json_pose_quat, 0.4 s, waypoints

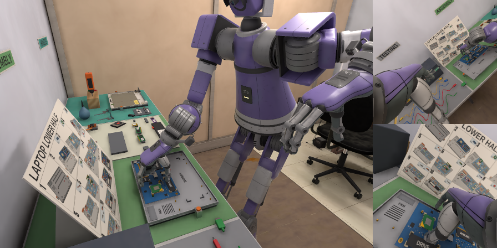R 482 7 47, 3 5 -100, 95 -33 1, 47, tips 15 5 124, 15 89 125, 7 44 74, -10 41 65. L 324 381 317, 0 0 -100, -90 44 0, 96, tips 15 12 123, 21 -106 124, 4 -106 125, -13 -107 122. Base. Camera 747 538 528, -54 -72 -43, -80 60 -1
{"right": {"position": [0.482, 0.007, 0.047], "rotation": [0.014, -0.814, -0.581, -0.027], "gripper": 0.047, "thumb": [0.015, 0.005, 0.124], "index": [0.015, 0.089, 0.125], "middle": [0.007, 0.044, 0.074], "ring": [-0.010, 0.041, 0.065]}, "left": {"position": [0.324, 0.381, 0.317], "rotation": [0.001, 0.531, -0.847, -0.001], "gripper": 0.096, "thumb": [0.015, 0.012, 0.123], "index": [0.021, -0.106, 0.124], "middle": [0.004, -0.106, 0.125], "ring": [-0.013, -0.107, 0.122]}, "base": [0.000, 0.000, 0.000]}

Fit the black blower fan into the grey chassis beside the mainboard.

{"right": {"position": [0.482, 0.007, 0.073]}}
